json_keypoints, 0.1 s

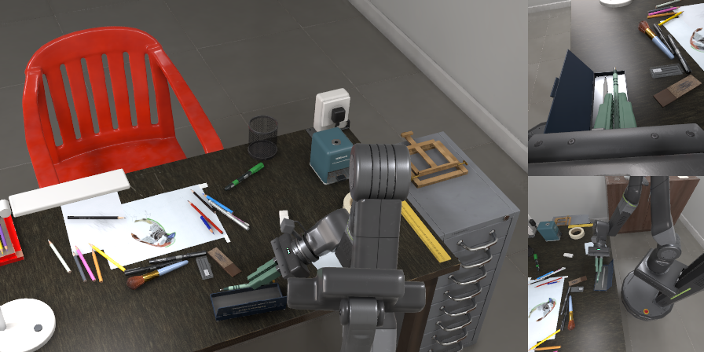R 297 322 810, -47 68 -56, 82 58 1, 7. Camera -790 -95 2129, 71 26 -65, 37 -93 3
{"arm": {"points": [353.7, 240.7, 877.2, 285.5, 314.0, 809.5, 308.0, 329.8, 809.7]}}

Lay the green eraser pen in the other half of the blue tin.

{"arm": {"points": [354.0, 241.1, 868.7, 289.0, 316.5, 801.1, 305.3, 328.1, 801.2]}}
